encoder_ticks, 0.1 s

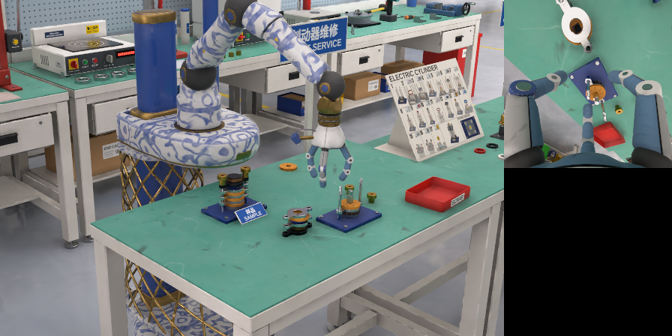R joints 14 43 23 88 -20 53 -104, 582 14 143, 0 0 -100, -50 86 0, 70, tips 0 -43 146, 37 21 147, -38 21 146. Torso joints 580. Base. Camera 1772 -1375 848, -68 64 -35, 68 73 1
2210,2539,2314,3050,1821,2650,860,70,0,-43,146,37,21,147,-38,21,146,580,0,0,2048

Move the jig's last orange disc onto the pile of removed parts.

2142,2564,2316,2993,1821,2682,912,71,0,-44,146,37,22,147,-38,21,146,580,0,0,2048
